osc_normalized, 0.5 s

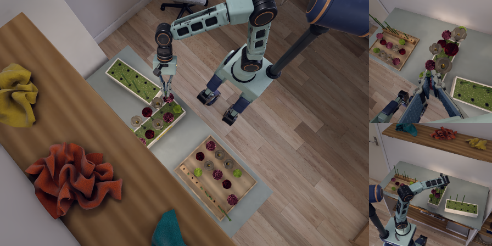R 466 -198 338, 41 30 -86, 59 -80 0, 7. Base. Camera 647 80 1260, -13 -12 -98, -66 75 0

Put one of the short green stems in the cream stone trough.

[-0.177, -0.663, -0.199, 0.007, 0.002, -0.452, 1.00, 0.000, 0.000, 0.000]
